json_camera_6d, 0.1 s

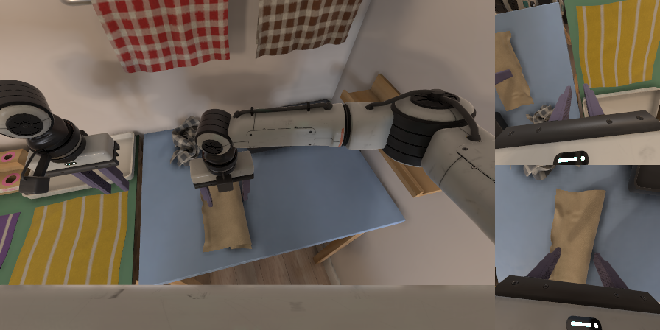R -53 89 587, 0 56 83, 98 -16 11, 83. L -316 51 524, -2 49 87, -98 18 -12, 30. Base. Head 0 56. Camera 574, 0 -56 -83
{"right": {"position": [-0.053, 0.089, 0.587], "rotation": [-0.194, -0.813, 0.550, 0.981, -0.161, 0.107], "gripper": 0.083}, "left": {"position": [-0.316, 0.051, 0.524], "rotation": [0.221, 0.852, -0.474, -0.975, 0.184, -0.124], "gripper": 0.030}, "base": [0.000, 0.000, 0.000], "head": [0.000, 0.976]}

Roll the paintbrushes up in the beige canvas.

{"right": {"position": [-0.048, 0.089, 0.588], "rotation": [-0.194, -0.812, 0.551, 0.981, -0.161, 0.107], "gripper": 0.077}, "left": {"position": [-0.316, 0.051, 0.524], "rotation": [0.221, 0.852, -0.474, -0.975, 0.184, -0.124], "gripper": 0.030}, "base": [0.000, 0.000, 0.000], "head": [0.000, 0.976]}
